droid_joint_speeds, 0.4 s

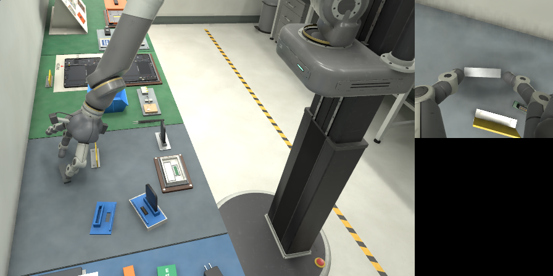R joints 13 73 12 81 -64 -4 128, 785 -8 49, 49 15 -86, 29 -96 0, 68, tips 0 -47 176, 30 125 157, 0 44 178, -30 125 157. Torso joints 957. Base. Camera 614 763 771, -24 -73 -64, -97 23 10

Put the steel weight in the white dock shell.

[-0.09, 0.05, -0.12, -0.05, 0.12, -0.09, 0.01, 0.56, 0.000, 0.000, 0.000, 0.000, 0.000, 0.000, 0.000, 0.000, 0.000, 0.000, 0.000, 0.000, 0.000, 0.000, 0.000, 0.000]
